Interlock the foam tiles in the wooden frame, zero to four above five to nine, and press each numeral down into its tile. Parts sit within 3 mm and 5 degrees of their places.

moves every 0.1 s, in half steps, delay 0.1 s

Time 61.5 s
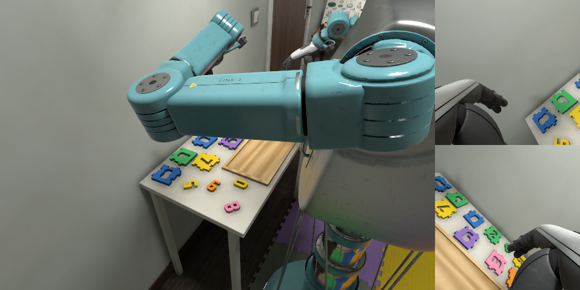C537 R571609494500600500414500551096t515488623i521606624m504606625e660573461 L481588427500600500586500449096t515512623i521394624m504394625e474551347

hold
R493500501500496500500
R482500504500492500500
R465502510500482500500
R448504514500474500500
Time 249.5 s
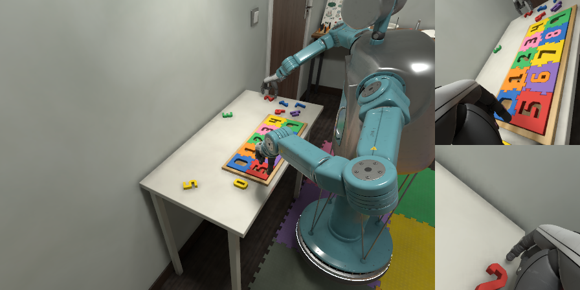C537 R564682605498600501427498568047t515504624i515589626m506544574e648603600 L530664428501600501538501407027t515482624i516424626m506456574e569601345

L448500402499460501500
L454500416497466500500
L464500433497472500500
L476502455499480501500
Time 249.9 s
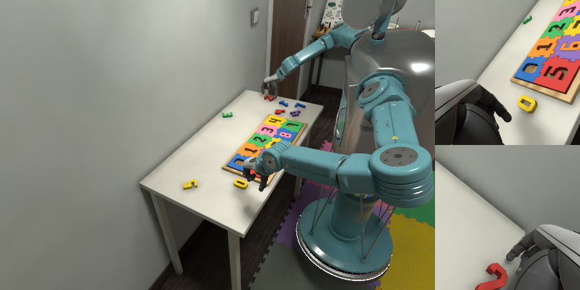C537 R564682605498600501427498568047t515504624i515589626m506544574e648603600 L519663409500600501562500421027t515482624i516424626m506456574e578590340

L487500472499488501500
L494500486
hold
hold
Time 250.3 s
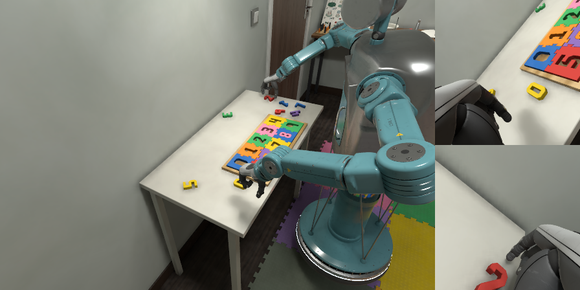C537 R564682605499600501427498568047t515504624i515589626m506544574e648603600 L517664404500600500568500426027t515482624i516424626m506456574e580587339

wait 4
L501500501
hold
hold
hold
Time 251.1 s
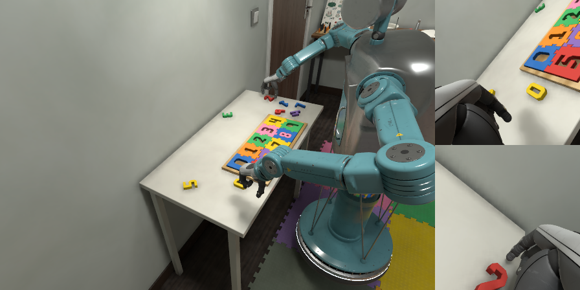C537 R564682605499600501427498568047t515504624i515589626m506544574e648603600 L517664404500600500568500426027t515482624i516424626m506456574e580588339

R499510501t500506500i500496500
R499518501
R499520501t500506500i500496500
R500514500t500505500i500496500
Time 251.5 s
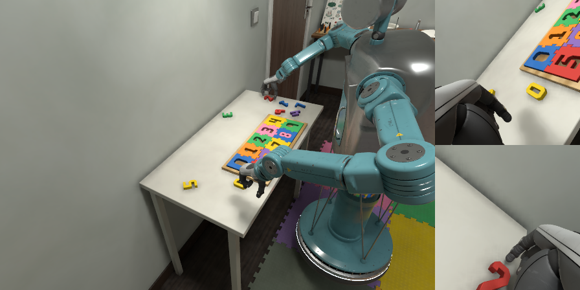C537 R564684606499600501427498568041t515509624i515586626m506544574e648603600 L517664404500600500568500426027t515482624i516424626m506456574e580588339

R500508500t500505500i500496500
Ri500496500
Rt500504500i500496500
Ri500496500
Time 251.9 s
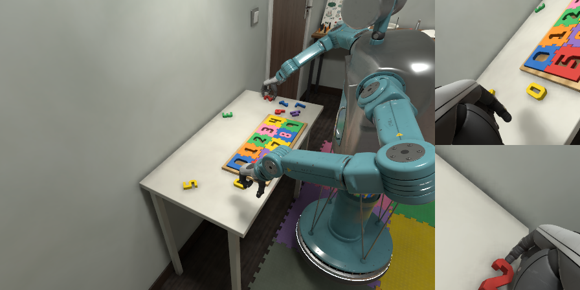C537 R564686606499600501427498568034t515514624i515581626m506544574e647604600 L517664404500600500568500426027t515482624i516424626m506456574e580588339

R500496500t500499500i500499500
R500476500t501500500m500500499
R500456497
R497450489t500502500i500498500m500500498
R493456475
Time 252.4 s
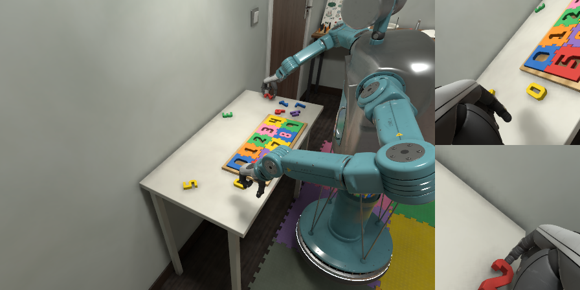C537 R564681605498600501427498568034t516513624i515581626m506544573e648603600 L517664404500600500568500426027t515482624i516424626m506456574e580588339

R486470453500498500500
R482482430500496500500
R475490405500496500500
R471498386500496500500e437524495
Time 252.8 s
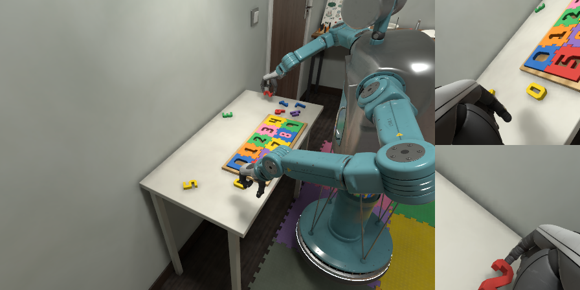C537 R560674593498600501426498567033t515514624i515580626m506544572e644604600 L517664404500600500568500426027t515482624i516424626m506456574e580588339

R467500374500494500500e419528489
R466500373500494500500
R467500372499494499500
R467500372499492499500
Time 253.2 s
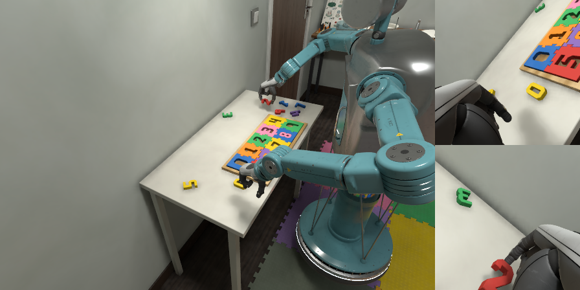C537 R554673570498600502423497564033t515514624i515580626m506544572e631609598 L517664404500600500568500426027t515482624i516424626m506456574e580588339

R467500372501492499500e395540449
R467502372500494500500e393536440
R467500372500494500500e398534428
R467500372500494500500e405532418
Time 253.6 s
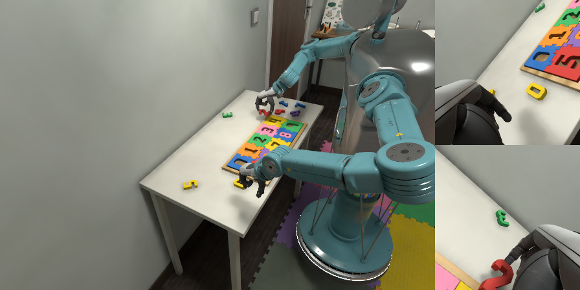C537 R547674542498600501420498560033t515514624i515580626m506544572e609617587 L517664404500600500568500426027t515482624i516424626m506456574e580588339

R467504374500494500500e413530409
R470508380500494500500e425526407
R474512397500494500500t501502500e444522415
R480514418e462516431
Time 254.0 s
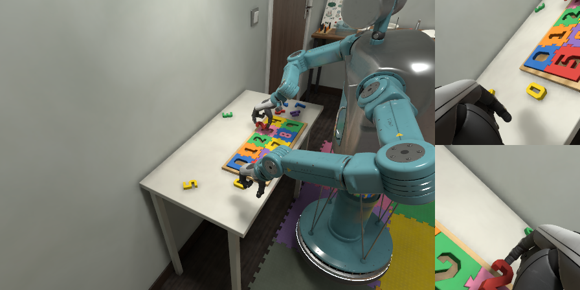C537 R540675513499600502417498556033t515514624i515580626m506544572e587625564 L517664404500600500568500426027t515482624i516424626m506456574e580587339

R485514444499496501500
R491512468i500498500
R496506486t500501500
hold
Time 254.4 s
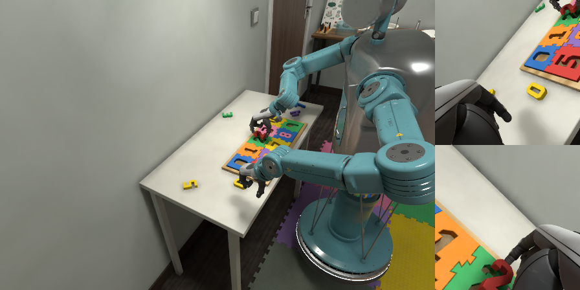C537 R537677502498600501416498555032t516514624i515580626m506544572e584627556 L517664404500600500568500426027t515482624i516424626m506456574e580587339

R500500500
hold
hold
R500506500497498500500
R501512501
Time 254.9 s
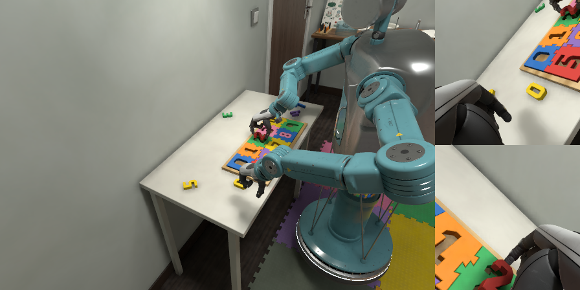C537 R537678502498600500416498554032t516514624i515579626m506544572e584627557 L517664404500600500568500426027t515482624i516424626m506456574e580587339

R501516501499498501500t499502500
R500518500499498501500
R500516500
R500510500t500502500
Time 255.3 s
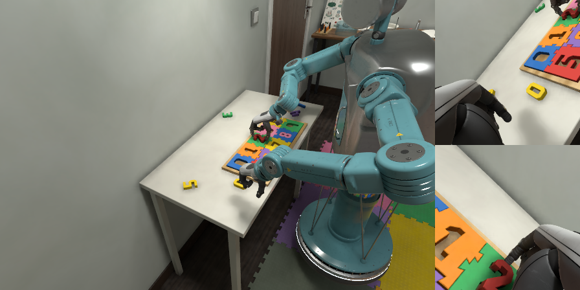C537 R537681502497600499415498553032t515515624i515579626m506544572e585628557 L517664404500600500568500426027t515482624i516424626m506456574e580587339

R500504500
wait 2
Rt500501500i500499500
Rt500499500i500500501
Ri500501500
Rt500498500i500502500
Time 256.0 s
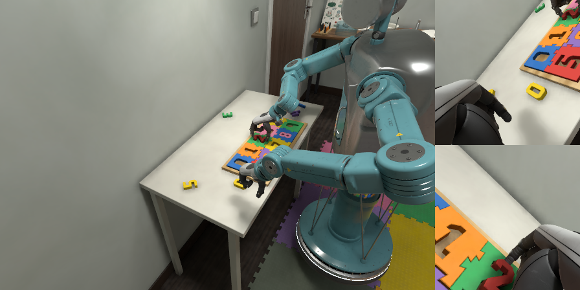C537 R537682502497600499415498553032t515515624i515580626m506544572e586629557 L517664404500600500568500426027t515482624i516424626m506456574e580587339

Rt500497500i500503499
Rt500496500i500503500
Rt500493500i500504500m500500501
Rt500493500i500503500
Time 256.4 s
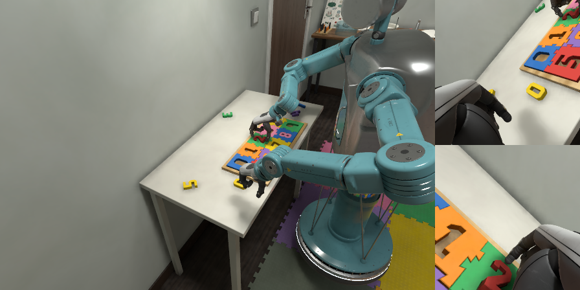C537 R537682502497600499415498553036t515512624i515583626m506544572e586629557 L517664404500600500568500426027t515482624i516424626m506456574e580587339

Rt500494500m500500502
Rt500496500
hold
Rt500501500
Rt500502500
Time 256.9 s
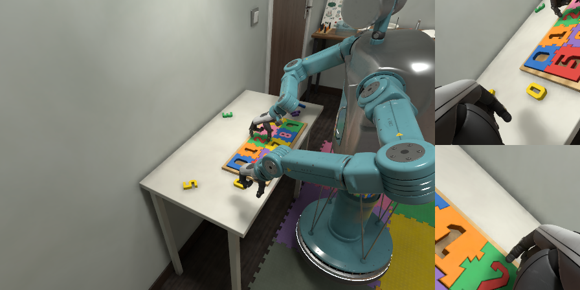C537 R537682502497600499415498553043t515506624i515585626m506543574e586629557 L517664404500600500568500426027t515482624i516424626m506456574e580587339

hold
Rt500502500
Rt500502500
R504500498t500502500
R511496494t500502500
R514496491t500501500
R515498489
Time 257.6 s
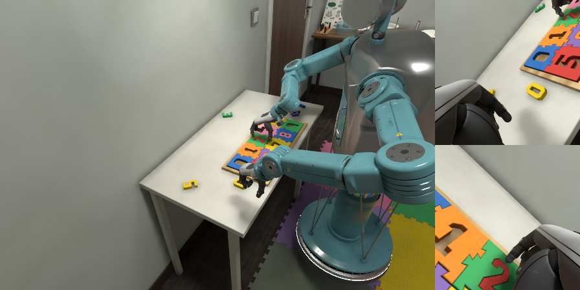C537 R538681501497600499415498553041t515508624i515585626m506543574e586629557 L517664404500600500568500426027t515482624i516424626m506456574e580587339

R512502492
R507506495
R503508500
R500506500
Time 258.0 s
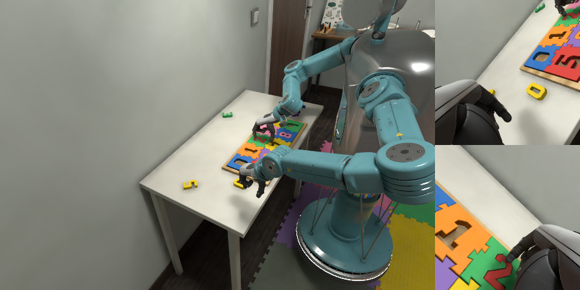C537 R540682500497600499415498553041t515508624i515585626m506543574e586630556 L517663404500600500568500426027t515482624i516424626m506456574e580587339

R501500501
R500488500
R500476500e492484503
R500472500
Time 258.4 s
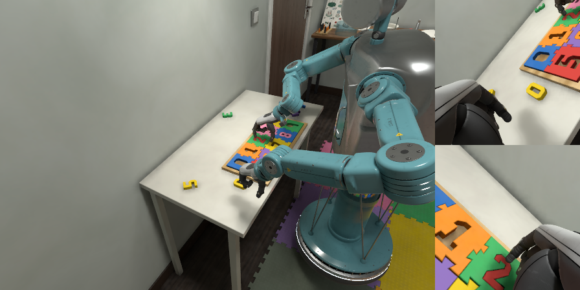C537 R540680500497600499415498553041t515508624i515585626m506543574e586630556 L517664404500600500568500426027t515482624i516424626m506456574e580587339

R500478500
hold
hold
R500500500
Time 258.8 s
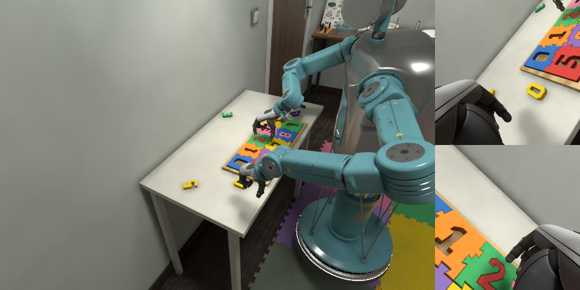C537 R541677500497600499415498553041t515508624i515585626m506543574e585628557 L517664404500600500568500426027t515482624i516424626m506456574e580587339

hold
R498496506500498500500t500496500i500504500
R491490513500496500500
R481488531500492500500t500496500
R469488550500486500500
R457490572500480500500
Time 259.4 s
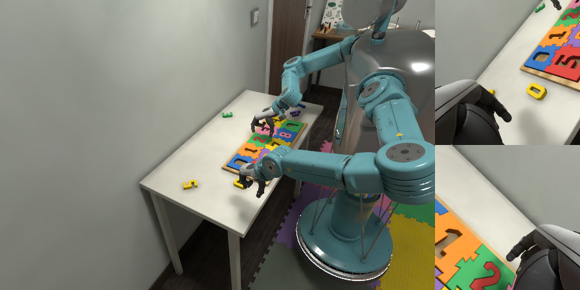C537 R538675503497600499414498550046t515505624i515589626m506543574e585626560 L517664404500600500568500426027t515482624i516424626m506456574e580587339

R446494591500476500500e534460573
R439496604500472500500e538456571
R437498607501470501500e540462563
R435498609501470501500e538466550
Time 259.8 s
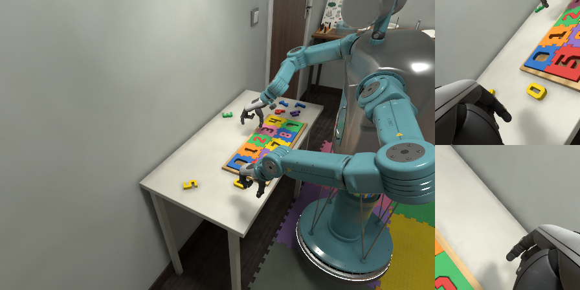C537 R528674521498600499406498535047t515504624i515589626m506543574e592618574 L517664404500600500568500426027t515482624i516424626m506456574e580587339

R434500610500470500500
R435504609500470500500
R437512607500470500500
R443522597500472500500
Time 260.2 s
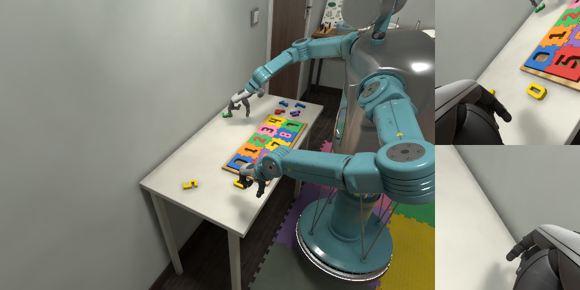C537 R514674544498600500401498513047t515504624i515589626m506543574e598612582 L517663404500600500568500426027t515482624i516424626m506456574e580587339

R454532579501478501500
R465532557501484501500
R477526538501490501500
R487518521500494503500
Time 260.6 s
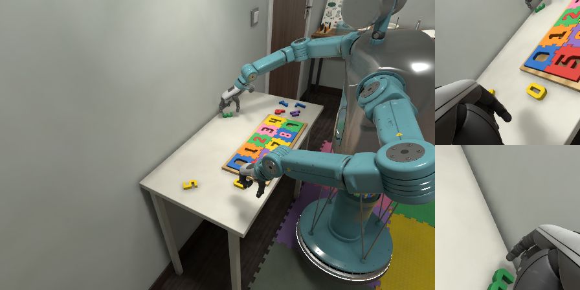C537 R503679562499600500400499496047t515504624i515589626m506543574e596612581 L517664404500600500568500426027t515482624i516424626m506456574e580587339

hold
hold
hold
hold
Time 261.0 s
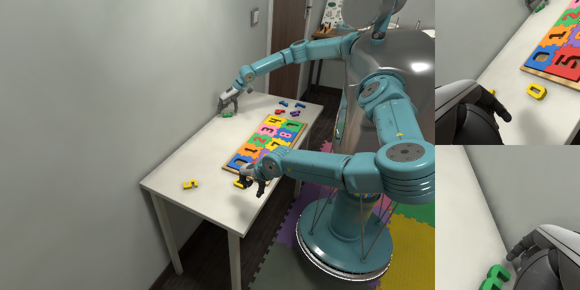C537 R502682565498600500400497493047t515504624i515589626m506543574e595613579 L517663404500600500568500426027t515482624i516424626m506456574e580587339

R499508501501500499500t500505500i500497500
R497518503
R497520503t500505500i500497500
R497516503t500504500i500496500
